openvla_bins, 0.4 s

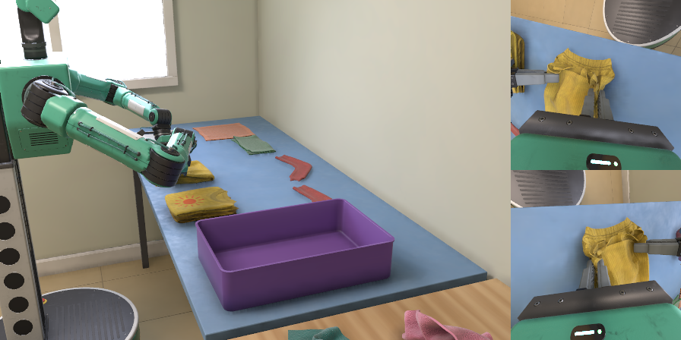R -305 32 2014, -25 67 70, -30 -74 60, 7. L -352 -7 2117, 14 98 -15, -38 19 91, 8. Base. Camera 740, -2 -94 -34

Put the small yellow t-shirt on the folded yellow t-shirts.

131 112 123 135 119 161 16 130 112 124 99 117 143 15 128 128 128
